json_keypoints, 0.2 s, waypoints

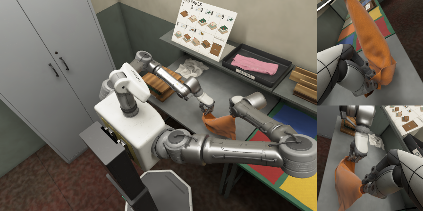R 521 -216 1066, 0 0 -100, 48 88 0, 0, tips 17 41 135, 27 52 135, 5 51 134, -11 46 60. L 534 -30 903, 0 -1 -100, -26 97 -1, 0, tips 16 -36 135, 27 -50 134, 7 -50 135, -11 -47 60. Base. Camera -182 -551 2050, 37 53 -76, 71 -69 -14
{"right": {"points": [521.1, -216.8, 1185.9, 516.1, -225.1, 1065.9, 525.7, -207.5, 1065.9], "thumb": [16.9, 40.9, 134.8], "index": [26.6, 52.3, 135.2], "middle": [4.6, 50.6, 134.1], "ring": [-10.7, 46.1, 60.4]}, "left": {"points": [534.2, -28.4, 1022.7, 531.2, -19.9, 902.7, 536.4, -39.2, 902.8], "thumb": [16.2, -36.4, 134.5], "index": [26.6, -50.4, 134.5], "middle": [7.2, -50.4, 135.3], "ring": [-11.1, -46.6, 60.5]}, "base": [0.0, 0.0, 0.000]}

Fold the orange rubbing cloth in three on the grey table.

{"right": {"points": [521.1, -214.6, 1182.0, 516.1, -222.8, 1062.0, 525.5, -205.1, 1062.1], "thumb": [18.9, 63.9, 125.8], "index": [22.3, 42.3, 131.3], "middle": [5.8, 44.3, 130.2], "ring": [-10.6, 45.4, 61.0]}, "left": {"points": [532.3, -5.2, 1046.9, 528.7, 4.7, 927.0, 534.4, -14.4, 926.9], "thumb": [18.1, -59.1, 126.8], "index": [22.4, -41.0, 131.1], "middle": [5.1, -41.0, 129.9], "ring": [-11.1, -46.7, 60.5]}, "base": [-0.1, 0.2, 0.000]}
